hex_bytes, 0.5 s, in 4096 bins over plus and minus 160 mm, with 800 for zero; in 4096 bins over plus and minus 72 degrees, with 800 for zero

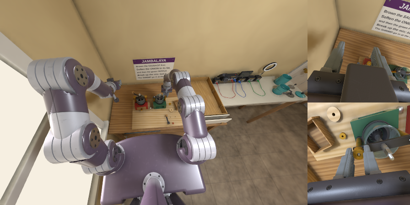R 113 801 575, 0 100 -2, -100 0 -2, 24. L -273 544 501, -13 57 81, 99 0 15, 60. Base. Camera 1841, 0 85 52, 100 0 0

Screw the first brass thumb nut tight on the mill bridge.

800807804804801E83E618007FC8018008008005C8800800800
